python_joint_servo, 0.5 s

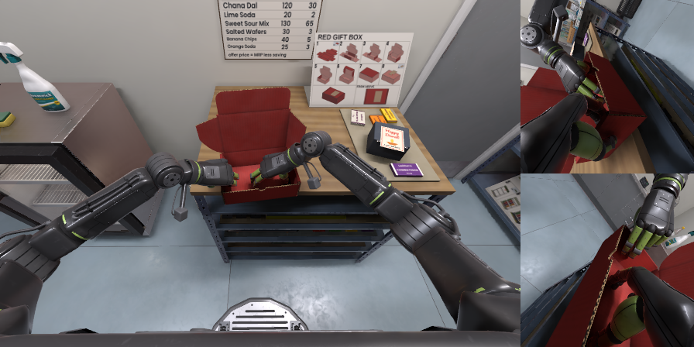R joints 46 23 -52 80 74 -67 -62, 508 -36 866, 20 4 -98, -9 100 2, 89, tips 13 -6 125, 22 99 125, 6 98 126, -10 41 63, -21 39 57. L joints 37 44 -52 109 56 -51 -41, 484 115 898, 47 4 -88, -13 99 -3, 11, tips 15 -36 123, 23 -64 124, 6 -62 124, -10 -43 56, -22 -42 51. Torso joints 474. Base. Head 0 52. Camera 94 2 1437, 62 -1 -78, -1 -100 0
right.servo_j([0.808, 0.402, -0.910, 1.401, 1.299, -1.162, -1.085])
right.gripper.move(0.089)
right.move_thumb(0.013, -0.006, 0.125)
right.move_index(0.022, 0.099, 0.125)
right.move_middle(0.006, 0.098, 0.126)
right.move_ring(-0.010, 0.041, 0.063)
right.move_little(-0.021, 0.039, 0.057)
left.servo_j([0.651, 0.761, -0.915, 1.903, 0.973, -0.886, -0.716])
left.gripper.move(0.011)
left.move_thumb(0.015, -0.036, 0.123)
left.move_index(0.023, -0.064, 0.124)
left.move_middle(0.006, -0.062, 0.124)
left.move_ring(-0.010, -0.043, 0.056)
left.move_little(-0.022, -0.042, 0.051)
torso.move(0.474)
base.move(0.000, 0.000, 0.000)
head.move(-0.006, 0.901)

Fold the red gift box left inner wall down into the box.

right.servo_j([0.788, 0.398, -0.913, 1.361, 1.309, -1.148, -1.130])
right.gripper.move(0.087)
right.move_thumb(0.015, -0.003, 0.125)
right.move_index(0.023, 0.099, 0.126)
right.move_ring(-0.010, 0.040, 0.063)
left.servo_j([0.690, 0.731, -0.940, 1.906, 0.917, -0.975, -0.679])
left.gripper.move(0.001)
left.move_thumb(0.018, -0.067, 0.109)
left.move_index(0.022, -0.055, 0.121)
left.move_middle(0.005, -0.048, 0.118)
left.move_ring(-0.011, -0.042, 0.056)
left.move_little(-0.021, -0.041, 0.051)
